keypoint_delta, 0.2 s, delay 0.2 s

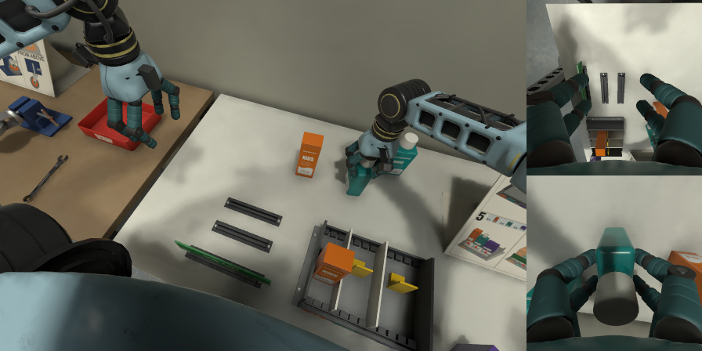R 263 536 370, 0 100 -1, -99 0 13, 34, tips 19 -24 131, 19 26 131, -19 26 131, -19 -24 131. L -198 329 324, 0 100 0, 38 0 93, 57, tips 19 37 131, 19 -37 131, -19 -37 131, -19 37 131. Base. Head 22 57. Camera 1484, 0 84 54, 100 0 0

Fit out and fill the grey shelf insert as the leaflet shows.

R489430479487500512516500488t500515495i500476491m500476492r500523491 L500500500498500495501500504t500500500i500500500m500501500r500500500 B500500500
